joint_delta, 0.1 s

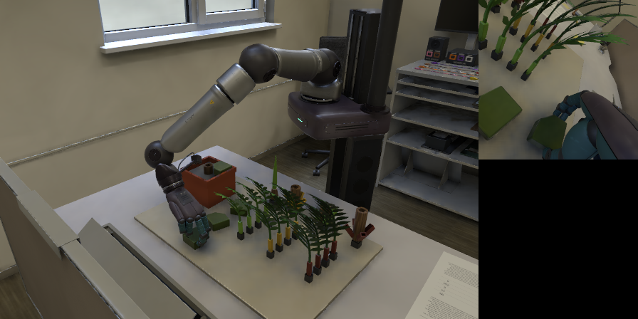R joints -38 79 -30 59 -107 -73 46, 532 322 38, 0 0 -100, -53 85 0, 50, tips 15 12 125, 24 78 126, 6 78 126, -10 40 59, -21 40 54. Torso joints 723. Base. Camera 575 1139 673, -18 -88 -45, -98 21 -1

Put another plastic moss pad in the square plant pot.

R497492499511502505498485t501512499i499494500m500494499r500501498l500501498 B500500500
